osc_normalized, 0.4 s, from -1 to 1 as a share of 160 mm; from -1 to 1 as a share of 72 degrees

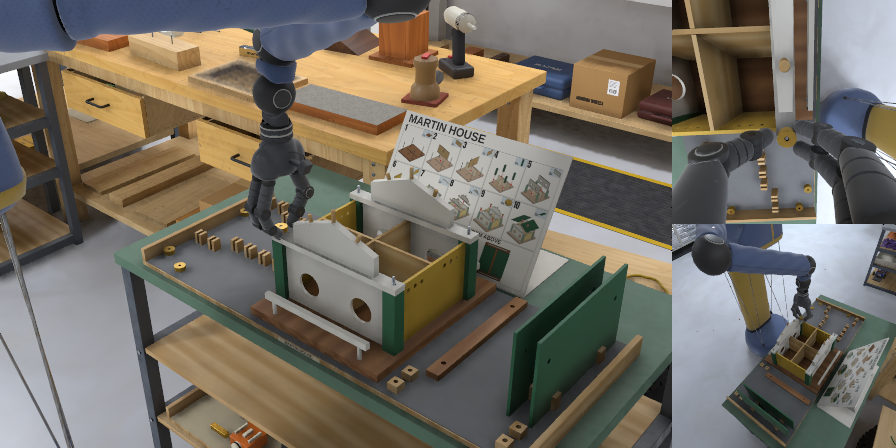R 616 -199 196, -1 0 -100, -100 2 1, 25, tips 0 -25 176, 15 23 178, -15 23 178. Base. Camera -241 -1312 968, 58 65 -49, 73 -68 -3

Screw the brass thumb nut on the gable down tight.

[0.002, 0.019, 0.003, -0.004, -0.001, 0.497, 0.76, 0.000, 0.032, 0.000, 0.000, -0.032, 0.000, 0.000, -0.032, 0.000, 0.000, 0.000, 0.000]
